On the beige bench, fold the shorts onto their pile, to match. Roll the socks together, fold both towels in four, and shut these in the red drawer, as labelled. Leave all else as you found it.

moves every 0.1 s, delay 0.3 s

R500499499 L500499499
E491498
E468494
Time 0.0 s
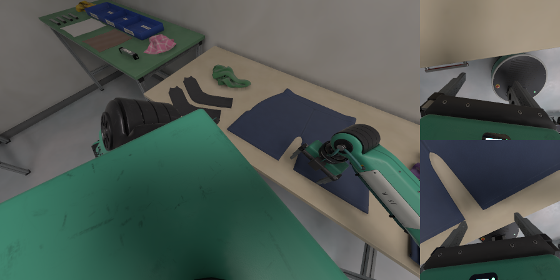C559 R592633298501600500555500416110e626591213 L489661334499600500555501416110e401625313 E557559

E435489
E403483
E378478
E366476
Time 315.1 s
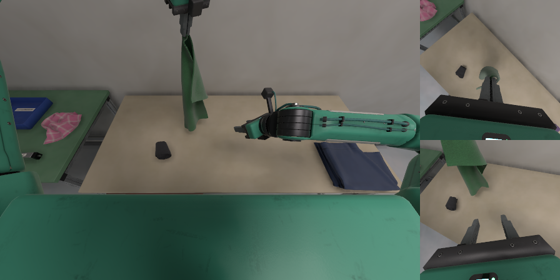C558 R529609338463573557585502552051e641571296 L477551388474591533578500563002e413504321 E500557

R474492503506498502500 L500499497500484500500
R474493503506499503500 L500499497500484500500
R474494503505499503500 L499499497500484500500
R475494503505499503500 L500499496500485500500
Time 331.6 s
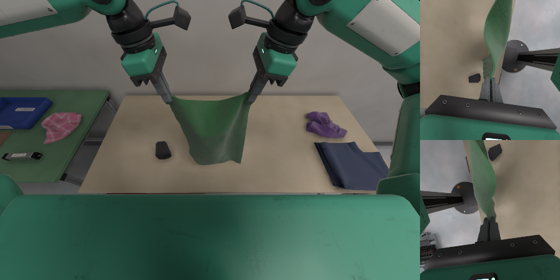C558 R526565326482598501501500600003e622545318 L471566327517598500500500400002e372525309 E500557

hold
hold
L501499498
L502499498
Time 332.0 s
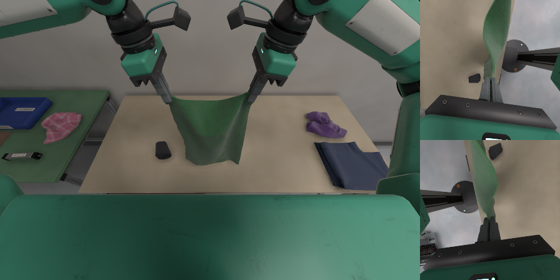C558 R526565326483599500501500600003e621545318 L471566327517598500500500400002e372525309 E500557

hold
L500499499
hold
hold
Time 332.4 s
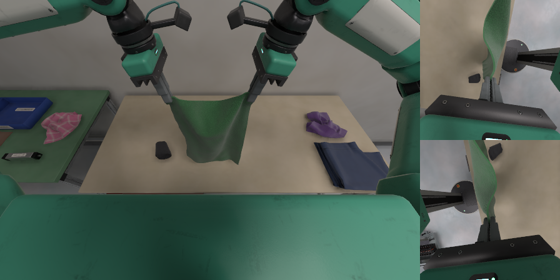C558 R526565326483599500501500600003e621545318 L471566326517598500500500400002e372525309 E500557

hold
hold
hold
hold
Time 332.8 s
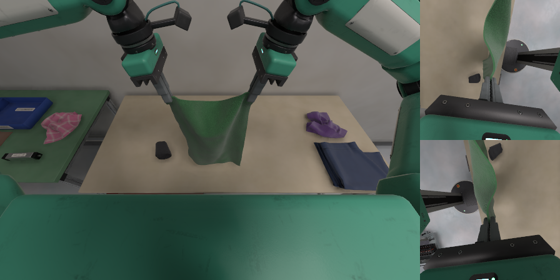C558 R526565326483599500501500600003e621545318 L471566326517598500500500400002e372525309 E500557

hold
hold
hold
hold
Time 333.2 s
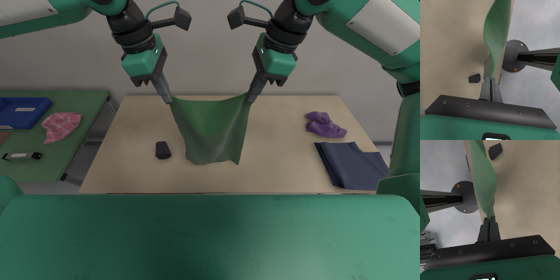C558 R526565326483599500501500600003e621545318 L471566326517598500500500400002e372525309 E500557

hold
hold
hold
hold
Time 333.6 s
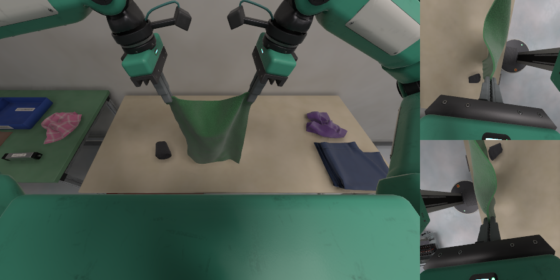C558 R526565326483599500501500600003e621545318 L471566326517598500500500400002e372525309 E500557

hold
hold
hold
hold
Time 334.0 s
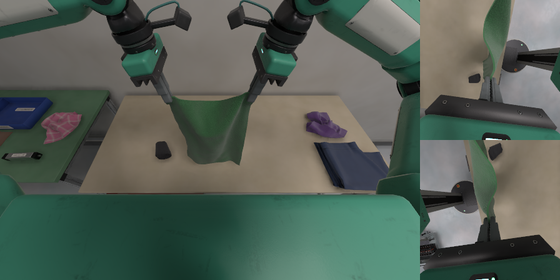C558 R526565326483599500501500600003e621545318 L471566326517598500500500400002e372525309 E500557

hold
hold
hold
hold
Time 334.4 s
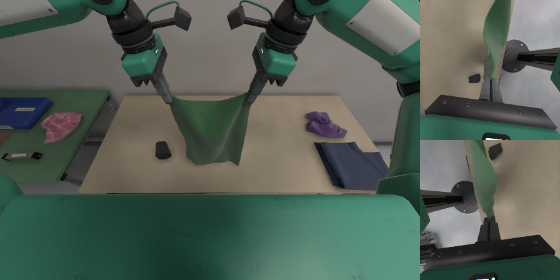C558 R526565326483599500501500600003e621545318 L471566326517598500500500400002e372525309 E500557

hold
hold
hold
hold
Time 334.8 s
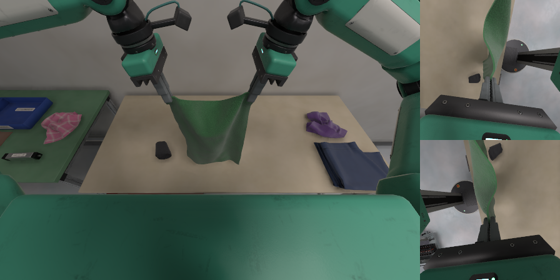C558 R526565326483599500501500600003e621545318 L471566326517598500500500400002e372525309 E500557

R501500499
R502500498 L498500498500500501500
R504500497500500499500 L496500497500501502500
R504500496500500498500 L496500496
R504501496 L496500496500500502500
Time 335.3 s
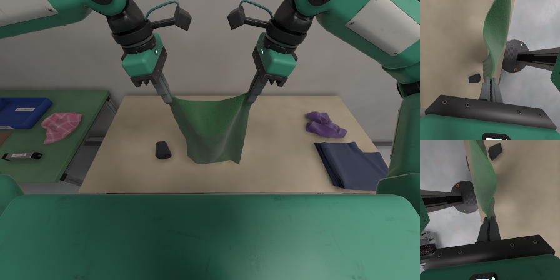C558 R526566326483599500501500600003e621545318 L471566326517598500500500400002e372525309 E500557

R504501496500499498500 L495500497
R504501497 L495501497500500502500
R504500497500500498500e502496498 L495501496500501502500
R504500496500500498500e504492496 L496500496501501502500
